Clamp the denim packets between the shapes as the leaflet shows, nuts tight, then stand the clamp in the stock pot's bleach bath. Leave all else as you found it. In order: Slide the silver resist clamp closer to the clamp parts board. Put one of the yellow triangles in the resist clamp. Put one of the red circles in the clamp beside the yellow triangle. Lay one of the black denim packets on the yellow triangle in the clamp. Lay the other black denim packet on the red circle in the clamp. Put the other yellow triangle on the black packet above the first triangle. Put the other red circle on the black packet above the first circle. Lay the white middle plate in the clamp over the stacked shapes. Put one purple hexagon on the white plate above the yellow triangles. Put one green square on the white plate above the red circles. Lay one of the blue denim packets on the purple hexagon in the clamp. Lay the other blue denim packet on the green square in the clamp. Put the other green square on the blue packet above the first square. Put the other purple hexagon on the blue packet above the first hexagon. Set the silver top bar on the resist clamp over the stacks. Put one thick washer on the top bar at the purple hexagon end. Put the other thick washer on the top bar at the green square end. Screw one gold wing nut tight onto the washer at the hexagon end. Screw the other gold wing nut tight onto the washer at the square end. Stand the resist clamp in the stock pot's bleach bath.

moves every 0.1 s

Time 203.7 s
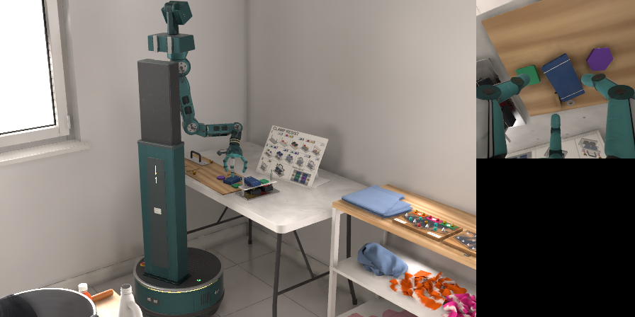C519 R496809999500600499517501599096t500444652i549528652m451528653e436741999

R498509506
hold
R500500500
hold
R500501500
R500509501501500500500
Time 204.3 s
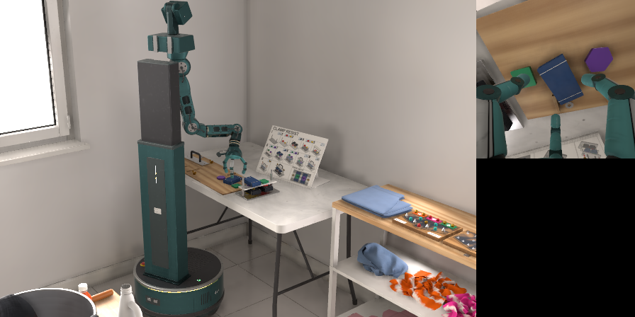C519 R496811999500600499517501598096t500444652i549528652m451528653e436741999

R501517501
R501520500
R501519500
R500511500
hold
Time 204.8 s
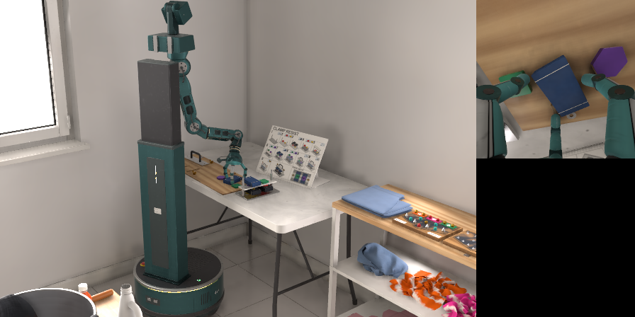C519 R496819999500600500517500598096t500444652i549528652m451528653e439740999

R499500500
hold
Rt500503500i498499500m502499500
Rt500509500i493496500m507496500
Rt500502500i497498500m503498500
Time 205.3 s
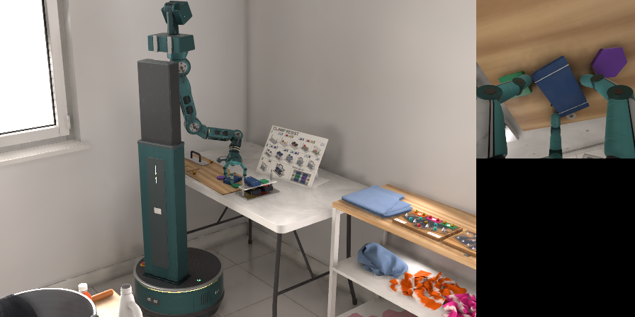C519 R496819999500600500517500598087t500449653i545526652m455526653e438740999

Rt500510499i486492499m513492499
Rt500503500i497498500m503499500
Rt500505500i499500500m504498500
Rt500506500i491495499m509495499
Rt500516497i478487495m521488495
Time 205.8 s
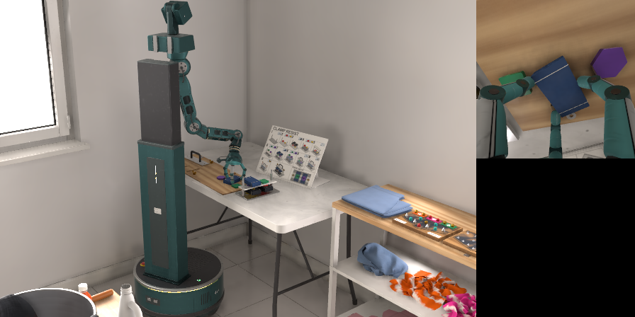C519 R496819999500600500517500598076t500454653i542524653m461523652e438740999

Rt500524494i468481489m530483489
Rt500518495i473485492m523486492
Rt500509498i480488495m515491496
Rt500504499i485491497m509495498
Rt500501500i489494498m505497499
R501499500t500498500i493496499m501499500
R503495499500497500500t500497500i494497499m501500500
